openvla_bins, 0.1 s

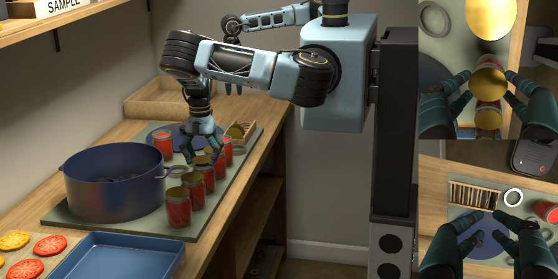R 86 -171 1956, 6 93 37, -9 37 -92, 12, tips 19 -14 131, 19 14 131, -19 14 131, -19 -14 131. L -19 54 1633, 4 93 36, 95 7 -30, 50, tips 19 32 131, 19 -34 131, -19 -33 131, -19 33 131. Base. Camera 777, -6 -93 -37

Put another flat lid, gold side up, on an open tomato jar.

128 128 128 128 128 128 28 128 128 128 128 128 128 128 128 128 128 128 128 128 128 128 128 128 128 80 128 128 128 128 128 128 128 128 128 128 128 128 128 128 128
